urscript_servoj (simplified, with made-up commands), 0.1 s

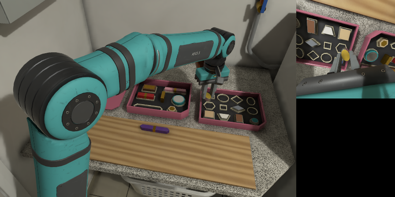R joints 37 10 98 0 72 -58, 608 -417 77, 0 1 -100, -35 94 1, 24. Camera -86 -274 678, 73 10 -68, 11 -99 -2
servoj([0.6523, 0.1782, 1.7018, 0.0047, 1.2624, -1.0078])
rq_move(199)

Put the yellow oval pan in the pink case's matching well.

servoj([0.7132, 0.2732, 1.5768, 0.0058, 1.2937, -0.9197])
rq_move(219)
